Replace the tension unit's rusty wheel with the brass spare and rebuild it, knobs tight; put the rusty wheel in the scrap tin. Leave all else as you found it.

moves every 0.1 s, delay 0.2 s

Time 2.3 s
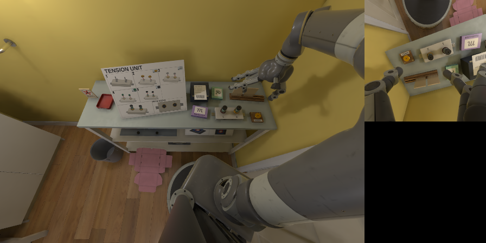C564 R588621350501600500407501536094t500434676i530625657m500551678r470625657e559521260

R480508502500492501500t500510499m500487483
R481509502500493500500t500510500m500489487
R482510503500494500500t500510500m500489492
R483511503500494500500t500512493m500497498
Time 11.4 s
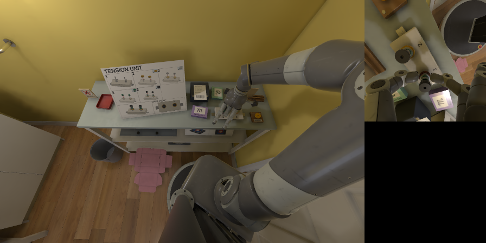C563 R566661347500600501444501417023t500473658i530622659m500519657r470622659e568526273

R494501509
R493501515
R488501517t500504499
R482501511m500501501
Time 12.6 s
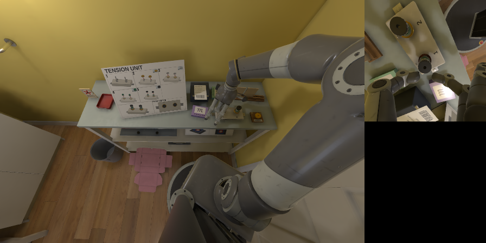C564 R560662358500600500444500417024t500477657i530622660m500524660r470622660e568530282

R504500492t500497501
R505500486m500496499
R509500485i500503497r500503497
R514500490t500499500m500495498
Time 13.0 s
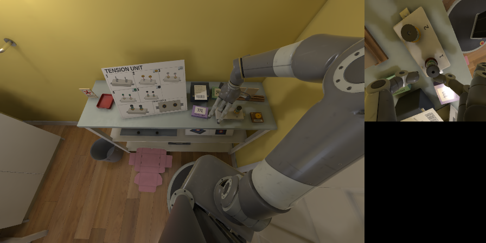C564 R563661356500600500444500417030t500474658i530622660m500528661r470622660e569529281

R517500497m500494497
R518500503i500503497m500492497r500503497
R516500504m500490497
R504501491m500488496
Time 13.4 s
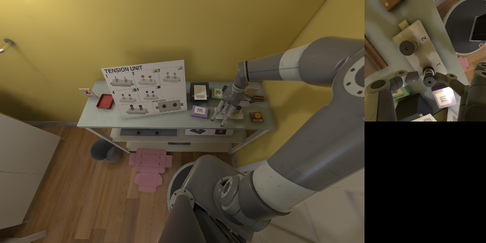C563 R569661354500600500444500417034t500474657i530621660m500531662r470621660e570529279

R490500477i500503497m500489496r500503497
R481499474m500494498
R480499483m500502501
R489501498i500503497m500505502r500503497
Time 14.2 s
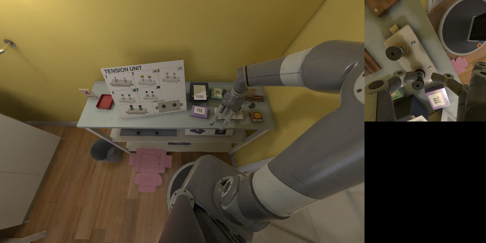C564 R564661349500600501443500418031t500470659i530618663m500524660r470618663e567527275

R498500508t500506499i500503497r500503497
R502500504
Rt500504499i500505496r500505496
Ri500506495r500506495
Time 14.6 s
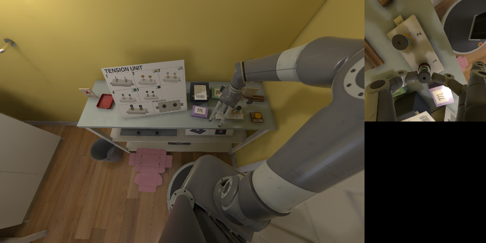C564 R563661353500600500444500417027t500474658i530616665m500524660r470616665e568528278

hold
R501499500t500501499i500505496r500505496
R502499503t500500499i500505496r500505496
R504499505i500505496r500505496
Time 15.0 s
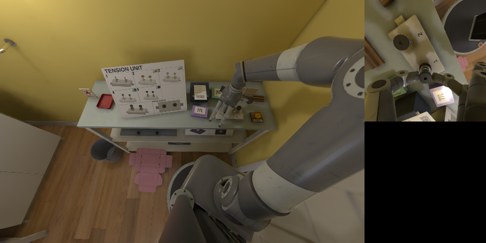C564 R563661353500600500444500417026t500475658i530619662m500524660r470619662e568528278

R509499504t500498500i500503497r500503497
R515500502
R518500503t500498501i500502498m500494499r500502498
R516500503
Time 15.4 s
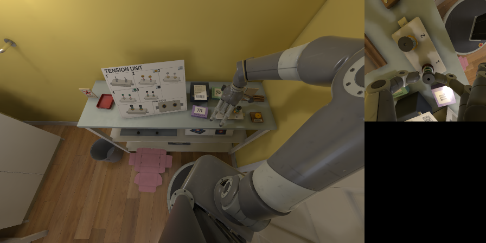C563 R567661354500600500444500417033t500475657i530623658m500531661r470623658e570529278

R504500491m500489498
R492500477m500489497
R483500474m500494498
R480500483m500501500
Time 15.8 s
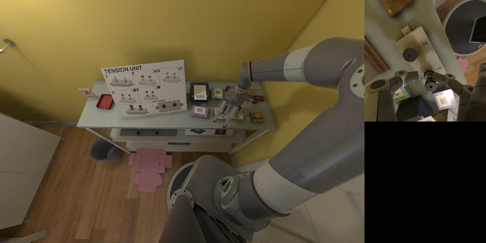C564 R568661349500600500444500417026t500473658i530625657m500523660r470625657e569527274

R489500498m500503501
R494500509
R493501516t500503499
R490501519m500501500
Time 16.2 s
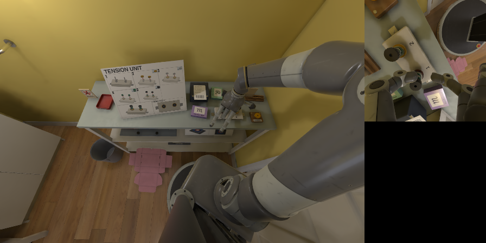C563 R564661347500600501443500418029t500471659i530625657m500523660r470625657e567526273

R492501514t500504498
R498500508t500505498
R503500504t500505498
Rt500504499
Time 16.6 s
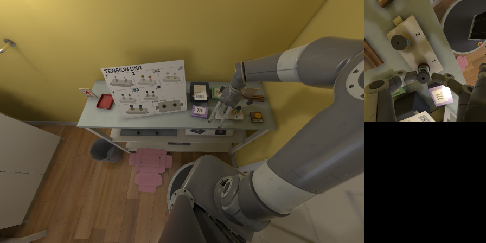C564 R563661352500600500444500417029t500472658i530625657m500524660r470625657e568528277

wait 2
Rt500501500
hold
R500498500500502500500t500499500m500501500
R500494500500507500500
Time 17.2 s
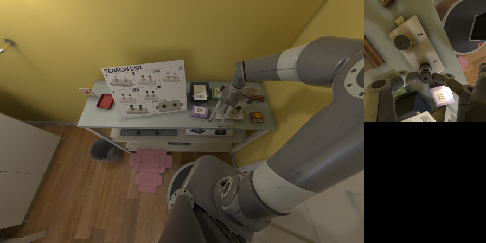C564 R563661353500600500444500417026t500475657i530625657m500524660r470625657e569528278

R500491500500512500500t500498500
R500491500500516500500
R500493500500524500500t500501500m500497499
R500496500500537500500t500505498i500495504m500491496r500495504
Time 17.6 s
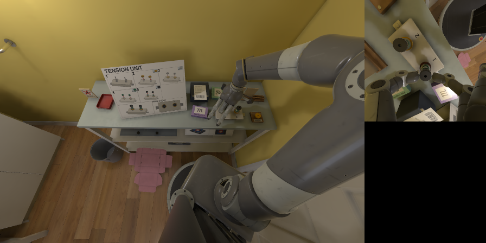C564 R563658353500600500431500428028t500474657i530625657m500525660r470625657e567527276

R500499500500545500500t500502500i500499500m500498499r500499500
R500500500500547500500t500505499i500496504m500494498r500496504
R500500500500536500500t500500501i500502498m500500501r500502498
R500500499500517500500t500503499i500496503m500495499r500496503
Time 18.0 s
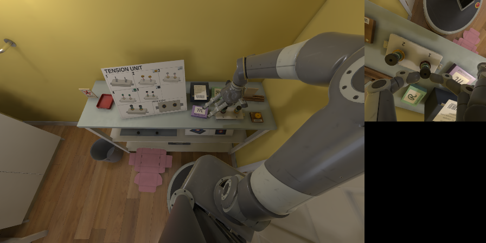C564 R563657353500600500401500483020t500477657i530622659m500520658r470622659e564526275

Rt500499501i500502498m500503503r500502498
R500500500500500500500t500498501i500503497
Rt500502500i500507494m500499501r500507494
Rt500509496i500502498m500489495r500502498
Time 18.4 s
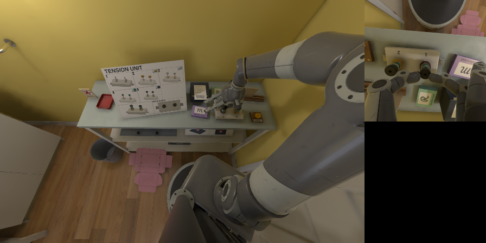C564 R563657353500600500400500499017t500477657i530618663m500518658r470618663e563526276

Rt500514493i500498502m500481490r500496503
Rt500514493i500494505m500482490r500492506
R497500500500488500500t500513494i500493506m500490496r500493506
R496499500500467500500t500500501i500505495m500514509r500511490
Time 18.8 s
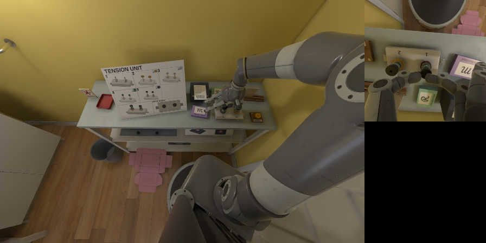C564 R564657353500600500400500499000t500481657i530617663m500503651r470614666e563526276

R496500500500454500500i500506495r500514488
R496500499500450500500t500499501i500510492r500512490
R497501499500448500500i500507494
R499501499500448500500m500504502
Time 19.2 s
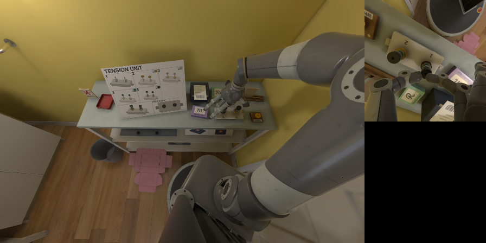C564 R564657353500600500419500442011t500480659i530621660m500514658r470623658e566527275

R499501499500456500500t500496500i500501499m500508502
R500501499500476500500t500495500i500502498m500510502
R500501499499494500500m500510502
R500501500499502500500t500498499m500509502
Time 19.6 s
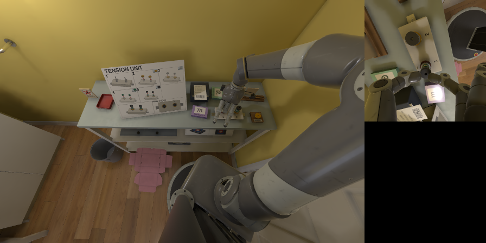C564 R563657353500600501466501406018t500477659i530623659m500518659r470625657e569527275

R500501500500510500500
R500501500500529500500m500501501
R500500500500544500500m500497500
R500499500500550500500m500496499
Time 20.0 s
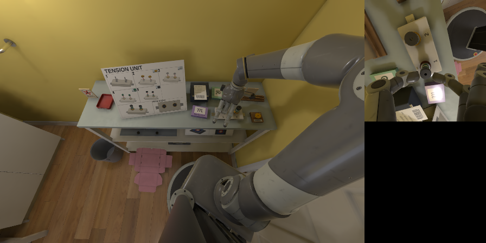C564 R563657353500600500447500415028t500475658i530623659m500527661r470625657e568527276

R500499499500551500500
R500500499500550500500
R500500500500544500500m500499500
R500500500500525499500
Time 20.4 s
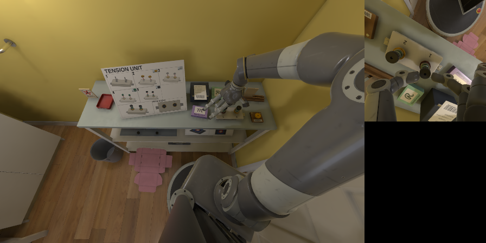C564 R563657353500600500403500476025t500475658i530623659m500523660r470625657e564526276

hold
R500500500500500500500
Rt500504500i500502498m500495500
hold
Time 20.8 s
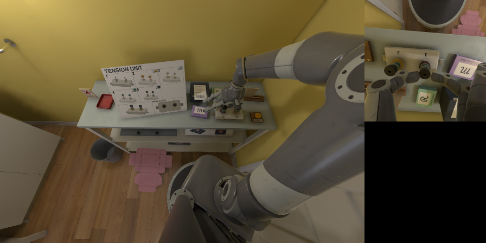C564 R563657353500600500400500498024t500475658i530623659m500522660r470625657e563526276

Rt500504500
Rt500500499m500499499
Rt500505497i500500499m500490495r500496503
Rt500510494i500497503m500482490r500493506
R500500500500494500500t500513493i500493505m500480488r500493506
